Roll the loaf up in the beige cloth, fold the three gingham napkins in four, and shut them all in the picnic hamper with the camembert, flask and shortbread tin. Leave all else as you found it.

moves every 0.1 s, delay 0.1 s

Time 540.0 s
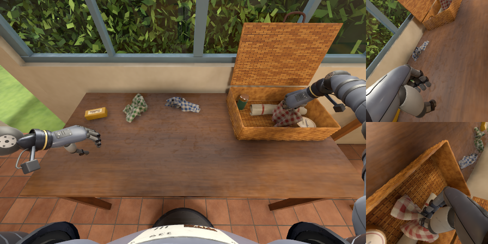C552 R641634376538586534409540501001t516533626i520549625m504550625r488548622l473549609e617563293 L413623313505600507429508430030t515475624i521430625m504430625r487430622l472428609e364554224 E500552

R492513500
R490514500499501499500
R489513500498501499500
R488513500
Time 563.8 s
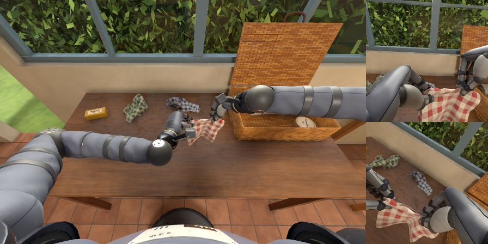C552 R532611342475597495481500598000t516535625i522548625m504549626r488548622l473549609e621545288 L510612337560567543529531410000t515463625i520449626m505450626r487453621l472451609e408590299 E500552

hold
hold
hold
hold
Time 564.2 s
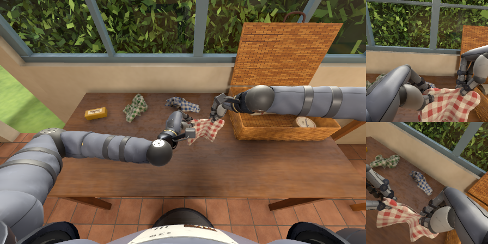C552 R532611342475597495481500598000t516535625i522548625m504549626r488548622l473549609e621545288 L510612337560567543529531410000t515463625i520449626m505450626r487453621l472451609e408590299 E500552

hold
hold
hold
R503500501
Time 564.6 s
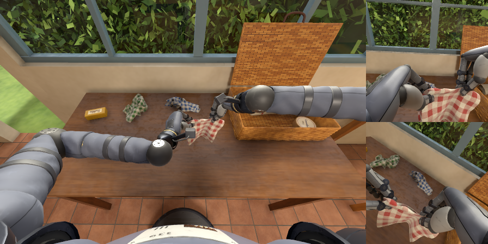C552 R532611342475597495481500598000t516535625i522548625m504549626r488548622l473549609e621545288 L510612337560567543529531410000t515463625i520449626m505450626r487453621l472451609e408590299 E500552

R504500501
R505500501
R505500501
R504500501
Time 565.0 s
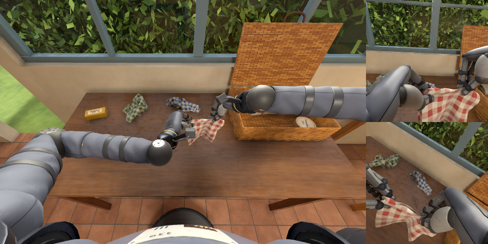C552 R533611343475597495481500598000t515535625i522548625m504549625r488548622l473549609e622546288 L509612337560567543529531410000t515463625i520449626m505450626r487453621l472451609e408590299 E500552

R504500500
hold
hold
R502500501
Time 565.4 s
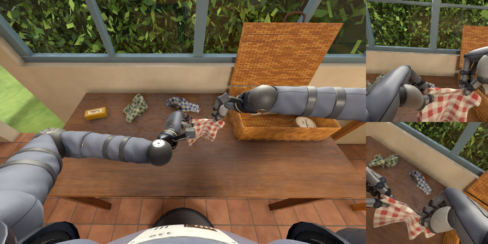C552 R534611343475597495481500598000t516535625i522548625m504549625r488548622l473549609e623546287 L510612337560567543529531410000t515463625i520449626m505450626r487453621l472451609e408590299 E500552

hold
Rt500508498i499496499m500499499
Rt500514496i499493498m500497499
Rt501521493i498489496m501496498
Rt501523491i498487494m501495497
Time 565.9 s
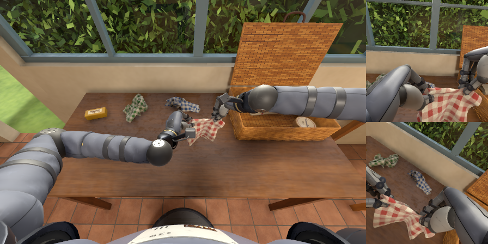C552 R534611343475597495481500598000t516536625i522549625m504548625r488548622l473549609e623546287 L510612337560567543529531410000t515463625i520449626m505450626r487453621l472451609e408590299 E500552

Rt501523491
Rm500495497
Ri495488495
hold
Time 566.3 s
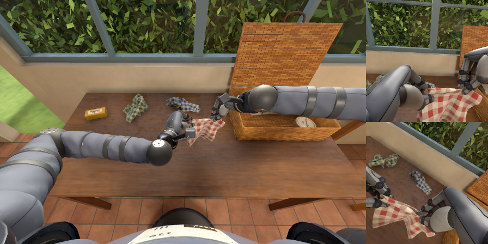C552 R534611343475597495481500598000t518537625i526548625m504548625r488548622l473549609e623546287 L510612337560567543529531410000t515463625i520449626m505450626r487453621l472451609e408590299 E500552

hold
hold
hold
hold
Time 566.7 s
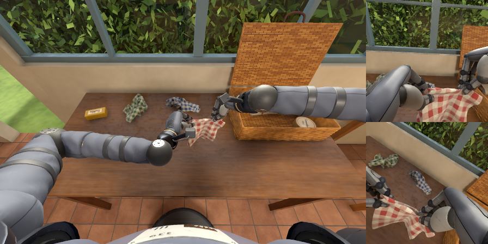C552 R534611343475597495481500598000t518537625i525548625m504547625r488548622l473549609e623546287 L510612337560567543529531410000t515463625i520449626m505450626r487453621l472451609e408590299 E500552

R501499501 L498499501499501501500
R500497501 L498497503498502501500
R500495502501501499500 L498494504497503501500
R500494502501501498500 L498493505496504502500
R500494502500501498500 L497493505495505503500
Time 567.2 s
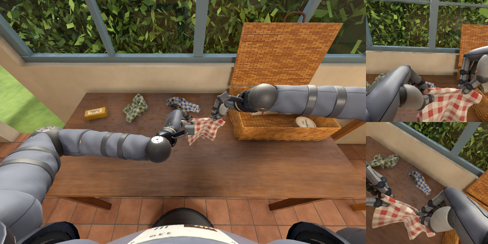C552 R534610343475597496482500598000t518537625i525548625m504547625r488548622l473549609e622545287 L509611338561569539527529408000t515463625i520449626m505450626r487453621l472451609e406588299 E500552

R500494502500501498500 L497493506495505502500
R500493503 L498493506496505502500
R500493503500501498500 L498493506496505502500
R499494502e495492504 L498492506495504502500
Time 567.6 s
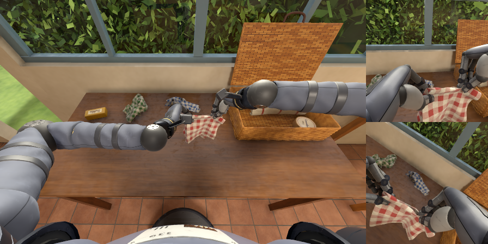C552 R534607344477597496483500599000t518537625i525548625m504547625r488548622l473549609e622544288 L509608340561573530519524405000t515463625i520449626m505450626r487453621l472451609e404582301 E500552

R499494502500501498500 L497493506495504502500
R500494502501501498500 L498493506495505502500
R500494502501500498500 L498493506495505503500
R499494502500500498500 L498493506495505503500
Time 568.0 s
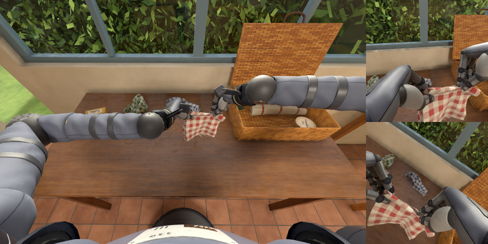C552 R534605345480598497484500599000t518537625i525548625m504547624r488548622l473549609e620541289 L509606342561577521512518402000t515463625i520449626m505450626r487453621l472451609e402576302 E500552

R499493503500501498500 L498493506496504502500
R500493503500501498500 L498492506496504502500
R500493502500501498500 L498493506495505502500e497482503
R499494502 L498493507495505502500
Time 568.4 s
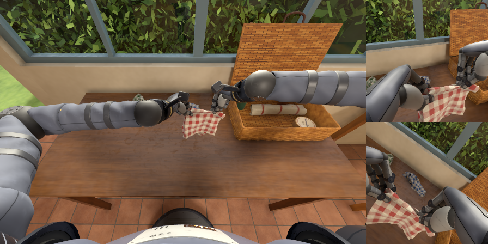C552 R533602346482598497485500599000t518537625i525548625m504547624r488548622l473549609e619539291 L508603344559580512505511401000t515463625i520449626m505450626r487453621l472451609e401570303 E500552

R499494502500501498500 L498493506495505502500
R500494502 L498492506496505502500
R500494502501500498500 L498493506496504502500
R500495502 L498494505496503502500
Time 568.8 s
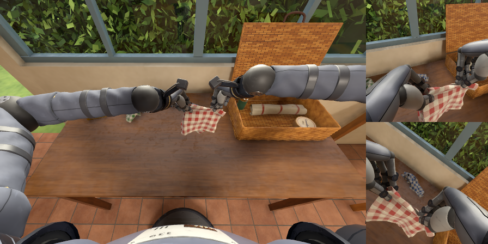C552 R533600347484599498486500599000t518537625i525548625m504547624r488548622l473549609e617537292 L508600346557582503498505400000t515463625i520449626m505450626r487453621l472451609e400564304 E500552

R500496501500501499500 L499495504497502502500
L499497502499502501500
hold
hold
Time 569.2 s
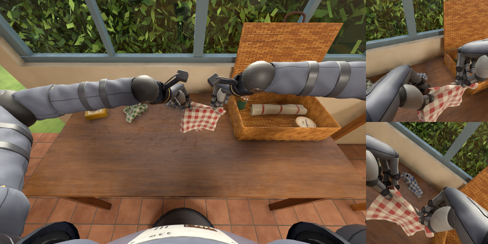C552 R532598348486599498487500599000t518537625i525548625m504547624r488548622l473549609e617536292 L508598347555583497493501400000t515463625i520449626m505450626r487453621l472451609e401561305 E500552

hold
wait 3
Lt502476490i500512495m500505497r500496501l499497501
L498499501t501495496i501496499m499491499r499485502l498488502
Lt500514499i501481500m499475501r499478501l499476501
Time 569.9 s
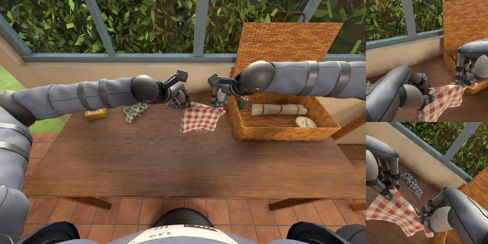C552 R532598348486599498487500599000t518537625i525548625m504547624r488548622l473549609e617536292 L508598347555583497493501400000t515463625i520448626m505450626r487452622l472450609e400561305 E500552

Lt499521500i500477500m499481500r500479500l501476499
Lt499522501i500479499m500486499r501487499
Lt500511500i500490499m500493498r501491499l502492499
Lt500503500m500495499r501494499
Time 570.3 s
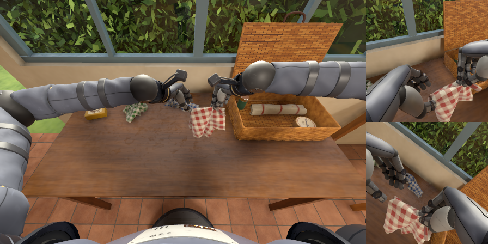C552 R533598348486599498487500599000t517538625i525548625m504547624r488548622l473549609e617536292 L507598348555583497493501400038t515480624i521426626m504428626r487428622l471424610e400560305 E500552

hold
hold
Li500501500
hold
